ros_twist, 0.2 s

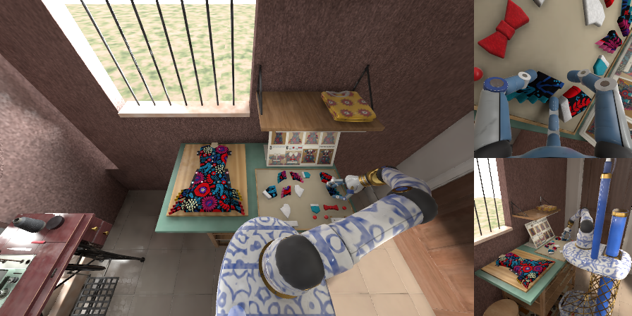R 425 -377 36, 15 50 -85, 97 10 23, 57, tips 0 -38 146, 30 17 146, -31 20 146. Base. Head 0 52. Camera 16 151 829, 62 0 -78, 0 -100 0

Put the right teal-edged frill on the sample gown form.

twist: {linear: {x: 0.001, y: 0.000, z: 0.049}, angular: {x: 0.00, y: 0.00, z: 0.00}}
gripper: {position: 0.041}
thumb: {thumb_x: 0.000, thumb_y: 0.000, thumb_z: 0.000}
index: {index_x: 0.000, index_y: 0.000, index_z: 0.000}
middle: {middle_x: 0.000, middle_y: 0.000, middle_z: 0.000}
cmd_vel: {linear: {x: 0.000, y: 0.000}, angular: {z: 0.00}}
head: {pan: 0.00, tilt: 0.00}
